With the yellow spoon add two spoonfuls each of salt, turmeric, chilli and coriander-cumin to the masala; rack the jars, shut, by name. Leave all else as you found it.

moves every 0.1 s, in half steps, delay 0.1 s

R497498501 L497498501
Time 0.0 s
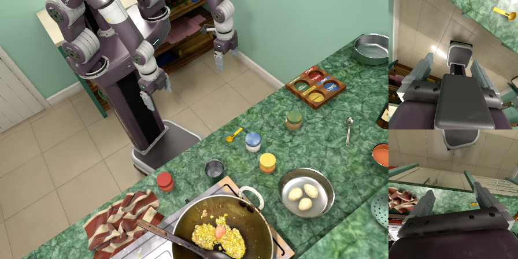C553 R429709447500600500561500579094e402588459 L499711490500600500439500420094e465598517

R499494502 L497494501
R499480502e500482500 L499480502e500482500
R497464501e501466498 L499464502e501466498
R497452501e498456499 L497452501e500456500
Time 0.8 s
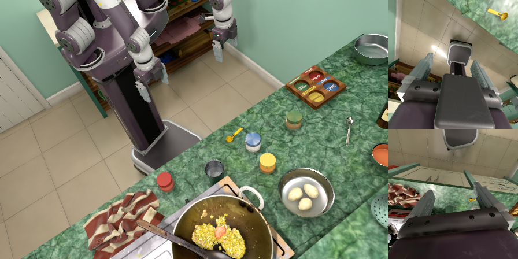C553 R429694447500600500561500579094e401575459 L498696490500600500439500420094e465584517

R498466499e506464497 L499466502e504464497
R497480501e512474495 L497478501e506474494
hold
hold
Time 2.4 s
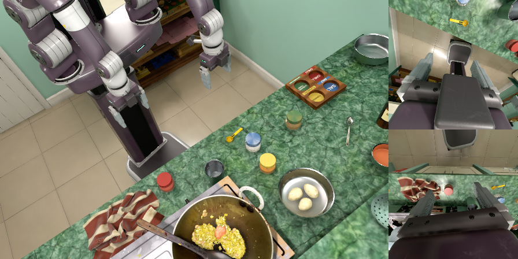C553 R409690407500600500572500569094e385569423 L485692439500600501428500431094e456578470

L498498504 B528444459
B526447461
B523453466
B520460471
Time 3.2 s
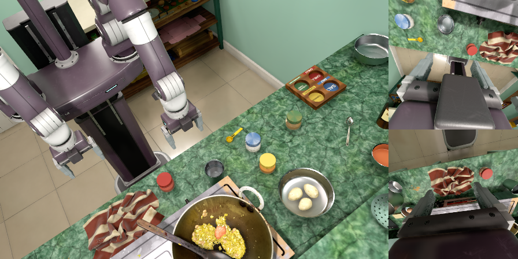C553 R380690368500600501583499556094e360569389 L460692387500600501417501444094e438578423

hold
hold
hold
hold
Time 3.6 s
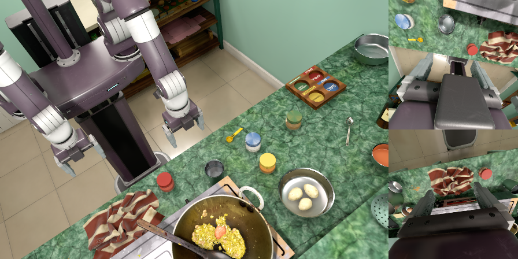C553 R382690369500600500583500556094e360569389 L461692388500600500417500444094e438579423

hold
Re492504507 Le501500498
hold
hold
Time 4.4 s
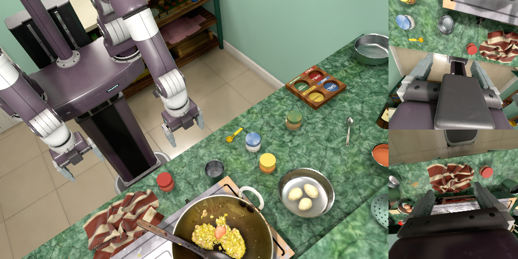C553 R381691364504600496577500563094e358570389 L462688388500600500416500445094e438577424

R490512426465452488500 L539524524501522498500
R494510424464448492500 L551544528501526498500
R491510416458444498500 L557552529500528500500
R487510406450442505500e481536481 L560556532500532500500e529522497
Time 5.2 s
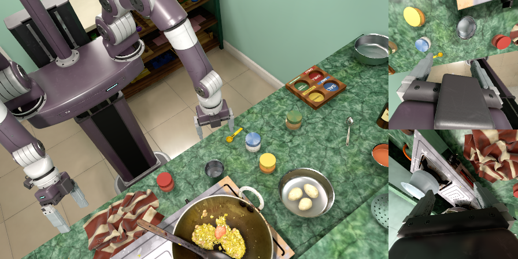C553 R377698322527578444495559580094e352586373 L487711402499600500400499490082e459594426

R483508402425440546492 L581576544500546496500
R487506427430440546500 L580576546500546496500
R495506463437434541500 L578574545499548497500
R506504506444422531500 L575572543499548497500
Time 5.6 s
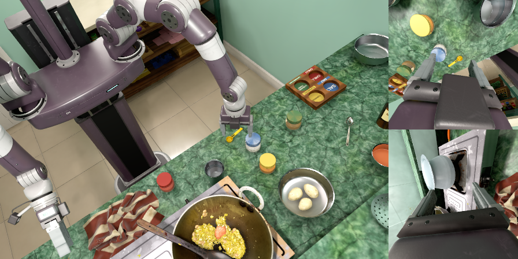C553 R375700306538554425445578528086e348601362 L505728412499600500403499526082e473611430

R515504540451414523500 L564568537501540498500
R516504554452412517500 L540556522499524497500
R516504559450412512500 L518540510499512497500
R515506560450414505500 L505518503
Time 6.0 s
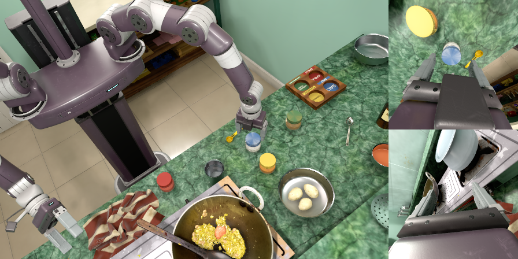C553 R379701315575537445438567459086e334611356 L514741417499600500411499545082e479625434

R512504561450416500500
R510504562451418494500
R509504564454422489500
R507504563455424482500
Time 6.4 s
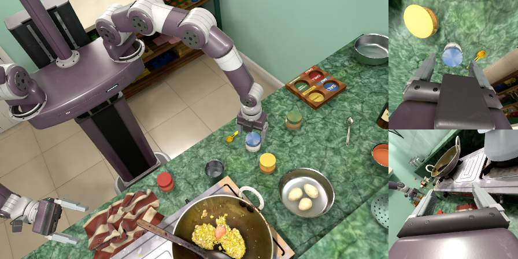C553 R382702328597521488480543412086e326623352 L514741417500600500411500546082e479626434

R505504562457426479500
R503504561460430474500
R501502557466436470500
R498502549472444471500
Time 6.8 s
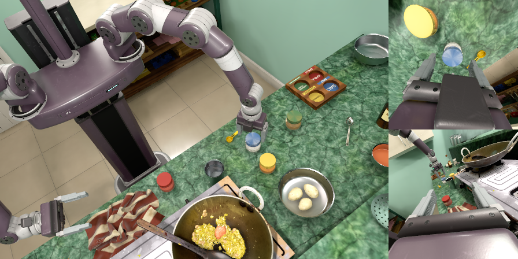C553 R383702340593505536535513407086e329637347 L514741417500600500411500546082e479626434

R498502538480458478500
R498500521491480488500
hold
hold
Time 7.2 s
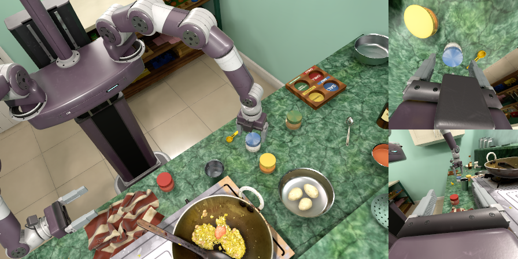C553 R383703345585500553553500415086e332642346 L515741417500600500411500546082e479626434

hold
hold
hold
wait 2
R499496502 L501516507500498500500
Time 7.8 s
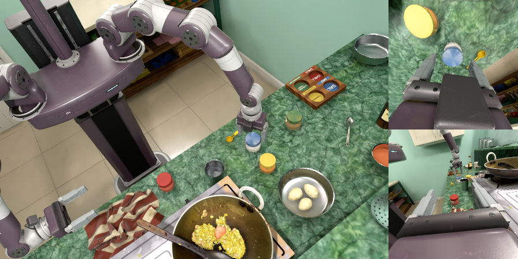C553 R383703345585500552552500415086e332642346 L515741417500600500411500546082e479626434

L504536509
L503544506
L501538503
L499522502
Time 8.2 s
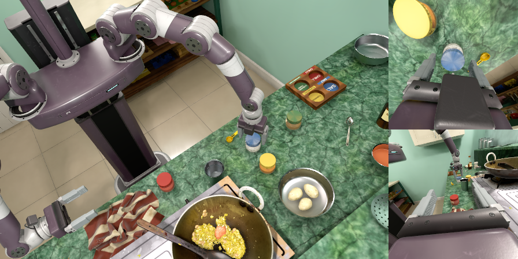C553 R383703345585500552552500415086e332642346 L515749418499600500411499545082e480632434

hold
hold
L499496502501500498468
hold
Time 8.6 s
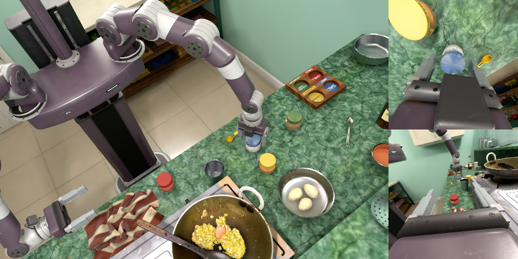C553 R383703345585500552552500415086e332642346 L515751418500600500411500545079e480635434

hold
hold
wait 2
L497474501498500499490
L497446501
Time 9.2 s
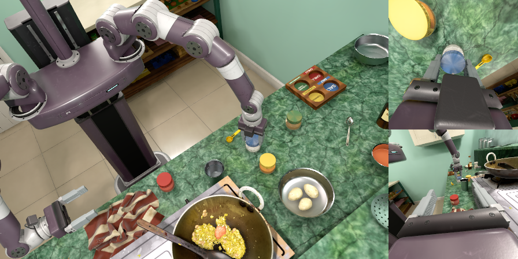C553 R383703345585500552552500415086e332642346 L515751418500600501411500545057e480635434

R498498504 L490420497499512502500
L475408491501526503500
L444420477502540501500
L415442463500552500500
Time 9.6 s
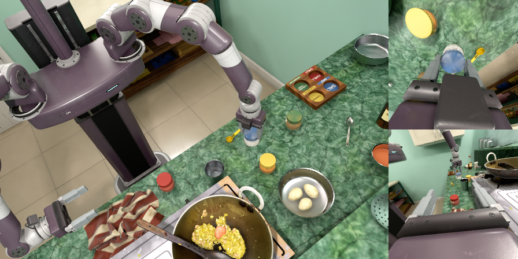C553 R383702345585500552552500415086e332642346 L512733416501600500417501556058e475615432

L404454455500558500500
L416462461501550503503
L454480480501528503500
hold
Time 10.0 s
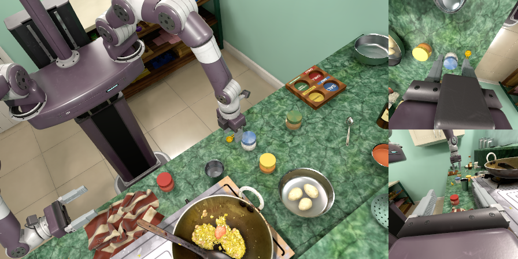C553 R383703345585500552552500415086e332642346 L495725408501600500442501581048e467606427

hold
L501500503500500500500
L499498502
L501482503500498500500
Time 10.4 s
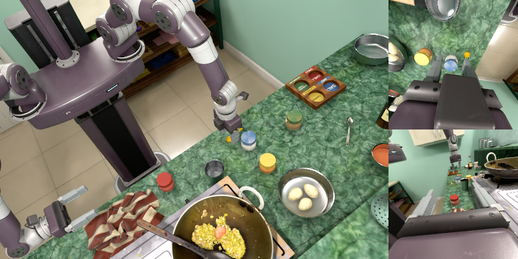C553 R383703345585500552552500415086e332642346 L494725407501600500445500583050e466605426

L505462507499494502500
L524484522499478502500
L551536541500458500500
L568572551500446500500
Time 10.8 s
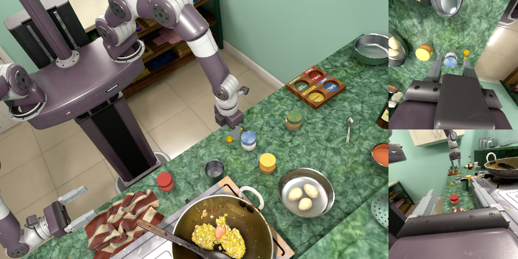C553 R382703345585500552552500415086e332642346 L496721409500600500438500579050e467602429

L573580551500444500532
L555572541500456500500
L528558524499474497500
L510534510499488497500
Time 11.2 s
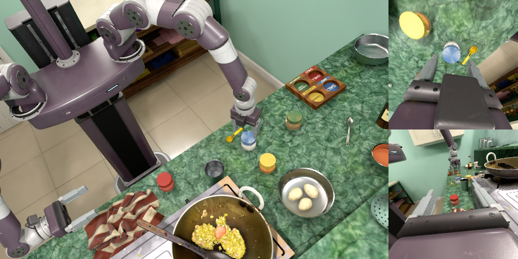C553 R383703345585500552552500415086e332642346 L510737419499600500414499550082e478619435

hold
L499500502
hold
L499500502
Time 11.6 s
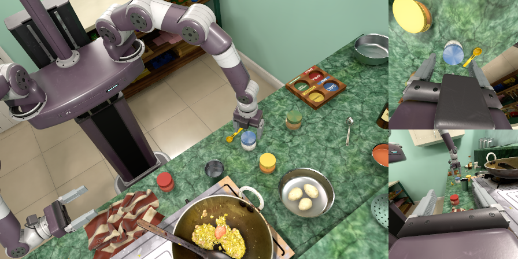C553 R383703345585500552552500415086e332642346 L511741421500600500411500546082e479624436

hold
hold
L497510501
L497530501
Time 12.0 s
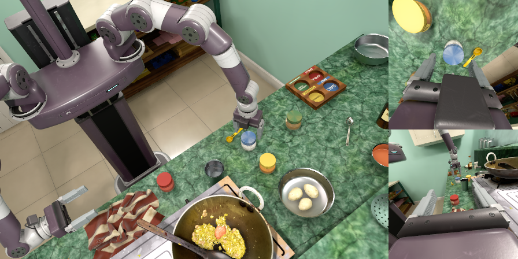C553 R383703345585500552552500415086e332642346 L511743421500600500411500546082e479625435

L500540500
L499540502
L499528502
L499512502
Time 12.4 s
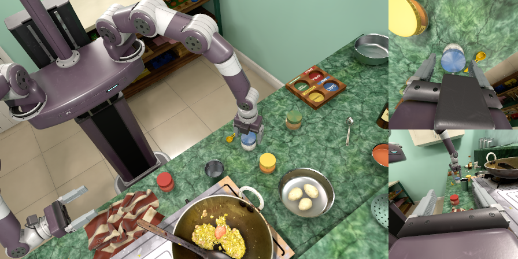C553 R383703345585500552552500415086e332642346 L512751421500600500411500546082e480633435

hold
L499496502501500498468
hold
hold
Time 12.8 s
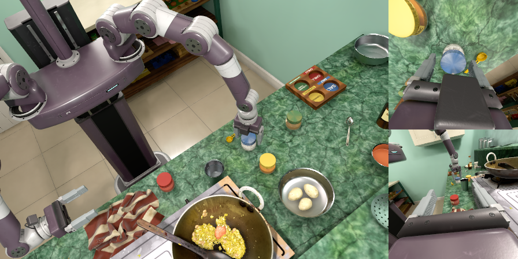C553 R383703345585500552552500415086e332642346 L512751421500600500411500546066e480633435

hold
hold
hold
L499474502498500499490
L497448501498502499500
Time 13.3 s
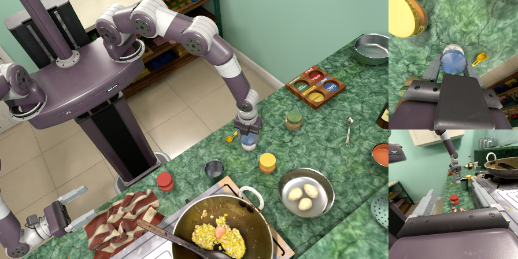C553 R383703345585500552552500415086e332642346 L512749421501600500411501546057e479631435

L490422497499512502500
L478408490502526501500
L448420474502540501500
L420440459502552501500
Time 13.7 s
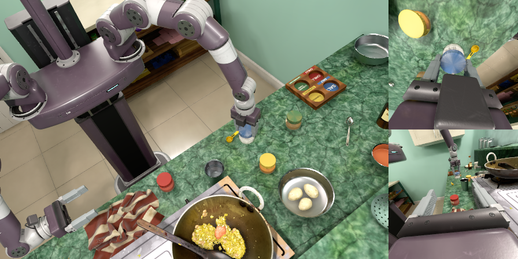C553 R383702346585500552552500415086e332642346 L506732418501600500421500561057e475614433

L409450450500558500500
L407454449499560502500
L409458446501564503500
L412464441501566503500
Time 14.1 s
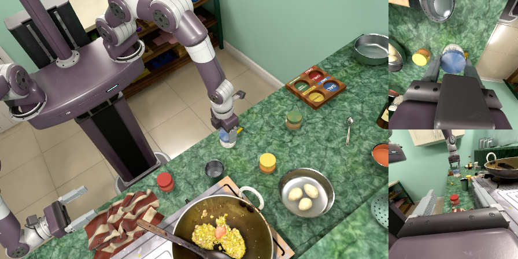C553 R383703345585500552552500415086e332642346 L489724407501600500450500587057e466604427

L413470434499566502500
L414474428499568502500
L416476425499568502500
L417476426499566502500
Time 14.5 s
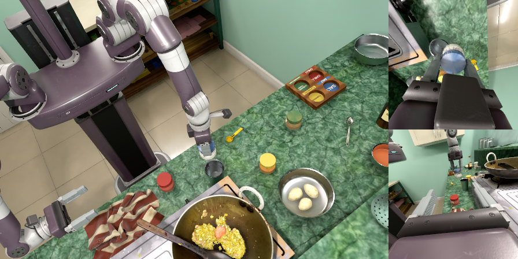C553 R383703345585500552552500415086e332642346 L469717390501600500505500600057e449597415

L417478426499566502500
L416478425499566502500
L416476425499566502500
L417476426499564502500
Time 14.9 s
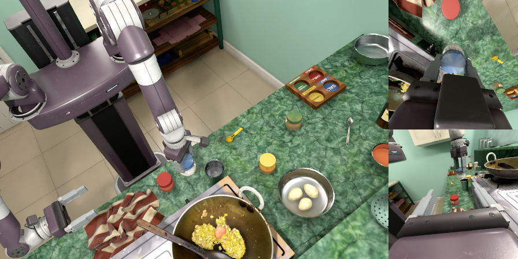C553 R383703345585500552552500415086e332642346 L451712373500600500552499585057e435596408

L421478428499560502500
L425480432500556500500
L443482446497544501500
L460488465497530501500
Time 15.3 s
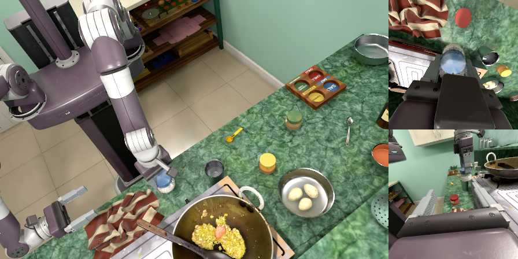C553 R382703345585500552552500415086e332642346 L436708358501600501581499558057e425597402

L480492482
L494498499500504500500
hold
L501498503
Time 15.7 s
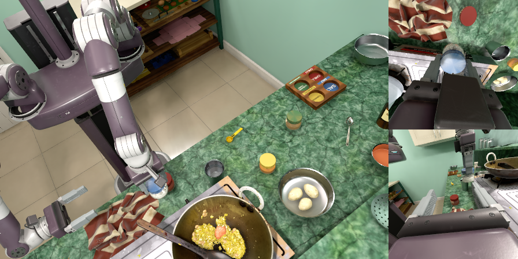C553 R383703345585500552552500415086e332642346 L433708356501600500585500553057e423598402

hold
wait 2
L503496504
hold
hold
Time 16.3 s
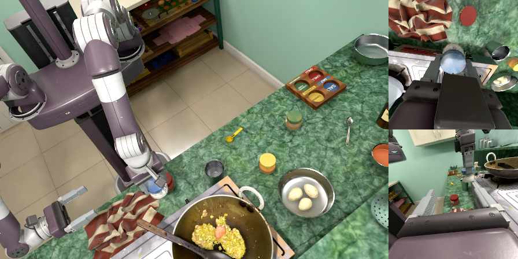C553 R383703345585500552552500415086e332642346 L434708356501600500585500553057e423598402

hold
hold
B499499500
B497498500
B496497500
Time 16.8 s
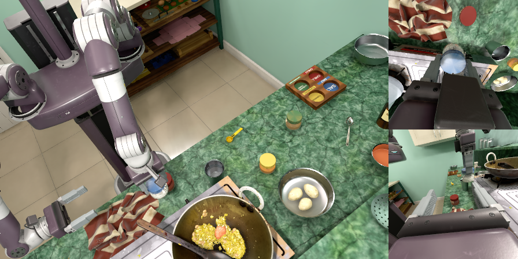C553 R382703345585500552552500415086e332642347 L433708356500600500585500553057e423598402

B495496500
B494495500
B493494499
B493494499
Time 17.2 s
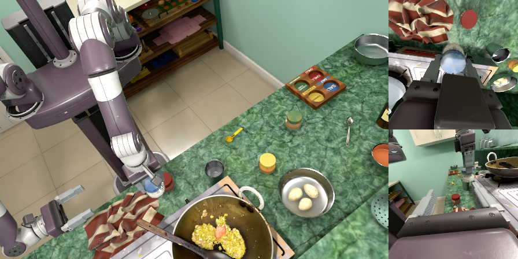C553 R379703346585500552552500415086e328642348 L430707357501600500585500553057e419598403

B493494500
B492494500
B492494499
L500498504 B493494499
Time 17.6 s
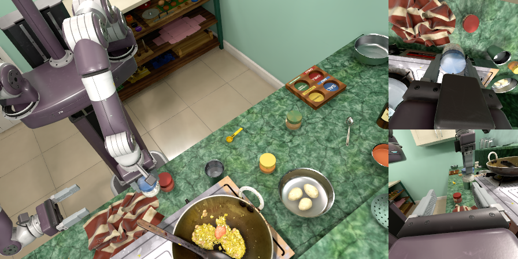C553 R374703348585500552552500415086e324642349 L426708358500600500585500553057e415598404

B493494500
B494495500
B495496500
B496496500
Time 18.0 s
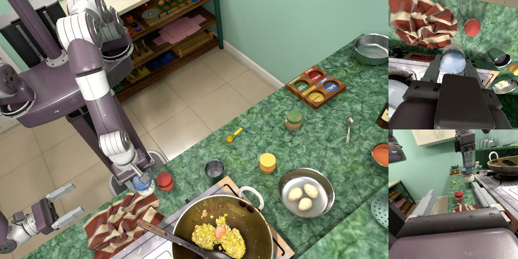C553 R371703348585500552552500415086e321642350 L422708359501600500585499553057e412598405

B497497500
B498499500
hold
hold
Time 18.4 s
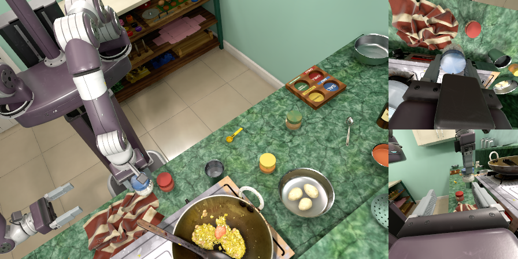C553 R370703349585500552552500415086e320642350 L421708359501600500585499553057e411598405

hold
hold
hold
R525506504500496500500
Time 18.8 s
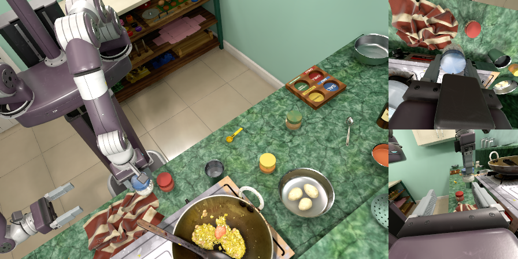C553 R370703349585500552552500415086e320642350 L421708359500600500585500553057e411598405

R554514504500492500500 L499496506
R581520505500488500500 L502498505
R597524505500486500500
R602526505497486501500
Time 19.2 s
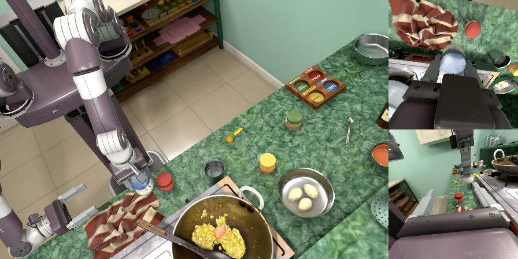C553 R383706349581499558558500419086e328647350 L421707360501600500585499553057e411597405

R602526505497486501500
R601526507500488500500
R602526514500490500500
R595516535500494500500
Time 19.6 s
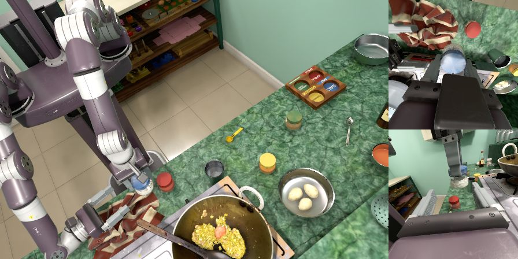C553 R405712350574500567567500426086e343659352 L421708360501600500585500553057e411597405

R582506554498498499500
R559500550
R537498536
R519498519
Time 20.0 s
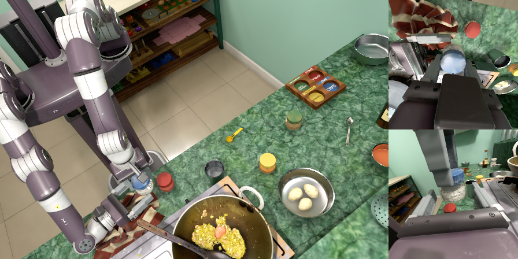C553 R421714360572500569569500428086e355663359 L421708360500600500585500553057e411597405

hold
hold
hold
hold
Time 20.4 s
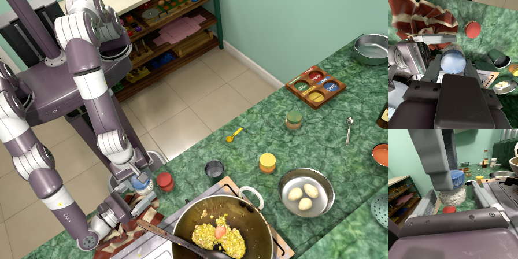C553 R422714361572500569569499428086e356663359 L421708360500600500585500553057e411597405

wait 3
R498498504
hold
R500496504
hold
hold
R505496507
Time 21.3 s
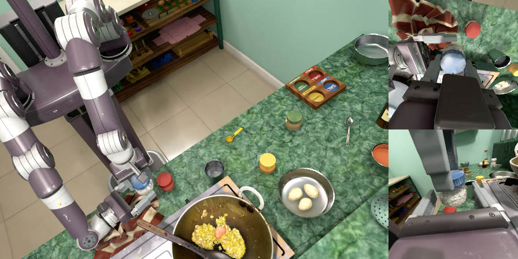C553 R422714361572500569569499428086e356662359 L421708360500600500585500553057e411597405

R509494512
R511492513
R509494512
hold
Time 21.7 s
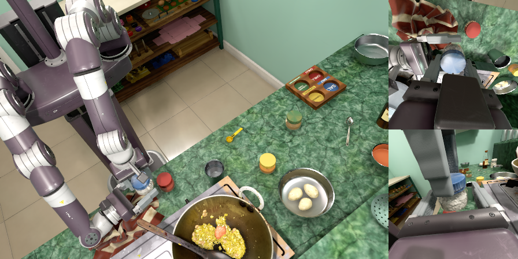C553 R424713363572500569569499428086e358661360 L421708360500600500585500553057e411597405

hold
R499498502500500500469
hold
hold
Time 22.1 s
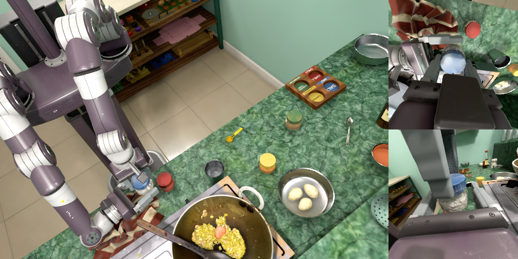C553 R424713363572500569569500428068e358661360 L421708360501600500585500553057e411597405

hold
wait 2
L498498504502482501500
L498498504501462503500
R502498501 L499498502499430502500
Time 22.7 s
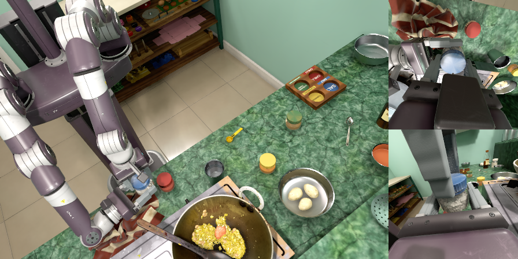C553 R424713364570500571571500430065e358662360 L421707360501600500582499558057e411597405

L501498503500404500500
L499498502499392502500
L498498504499390502500
L498496504499392502500
